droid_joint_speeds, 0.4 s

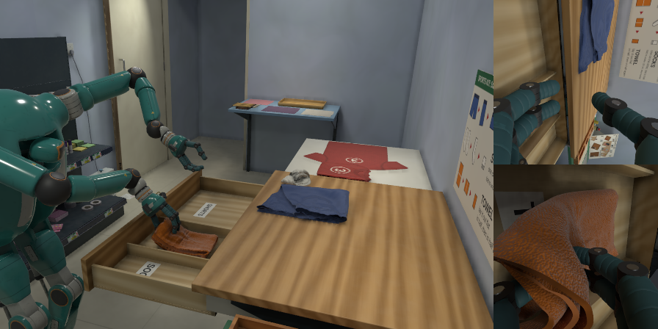R joints 82 11 -80 76 23 -78 93, 562 99 798, 69 1 -72, 72 0 69, 4, tips 0 -19 144, 12 2 144, -12 2 144. L joints 106 92 -118 124 -7 -36 -65, 569 320 977, 89 -15 -43, 42 -7 90, 32, tips 0 25 145, 12 -24 147, -12 -24 147. Torso joints 458. Base. Camera 1145 -1020 1476, -27 91 -33, 96 29 3

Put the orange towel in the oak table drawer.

[0.00, 0.00, 0.02, -0.02, 0.04, 0.01, -0.03, 1.00, 0.000, -0.039, 0.019, 0.000, 0.049, 0.017, 0.000, 0.048, 0.018, 0.00, 0.00, 0.00, 0.00, 0.00, 0.00, 0.00, 0.75, 0.000, 0.000, 0.000, 0.000, 0.000, 0.000, 0.000, 0.000, 0.000, 0.000, 0.000, 0.000, 0.000]
